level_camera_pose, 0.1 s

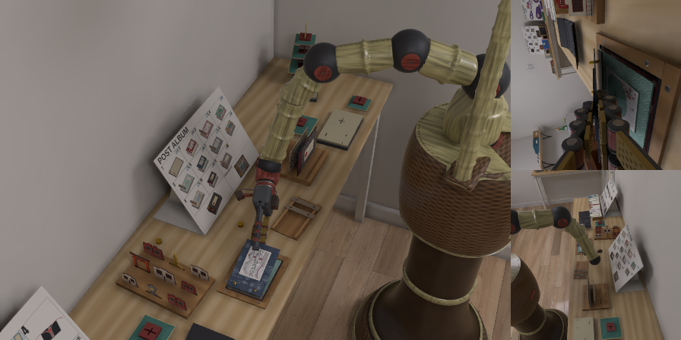R -15 1381 1181, -15 32 -94, 15 94 30, 4. Base. Camera 1447, -1 67 74, 100 1 0
R496845545485532406515594530004 B500500500

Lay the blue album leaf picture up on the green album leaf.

R496845545485532407515594530020
